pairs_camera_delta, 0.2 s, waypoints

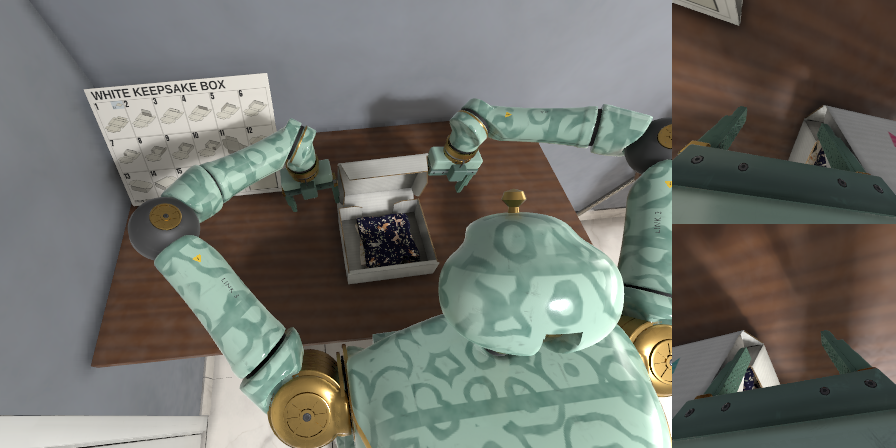R 259 -93 845, -8 52 85, 99 -3 11, 96. L -51 -55 831, 13 50 86, 98 -20 -4, 97. Base. Camera 764, -2 -50 -87

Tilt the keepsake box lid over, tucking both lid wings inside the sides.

R: position x=-3 y=+3 z=-2 rotation rx=-5.0 ry=-0.3 rz=-0.8 grip=+2 | L: position x=+3 y=+4 z=+0 rotation rx=-5.2 ry=+1.3 rz=+0.6 grip=+2
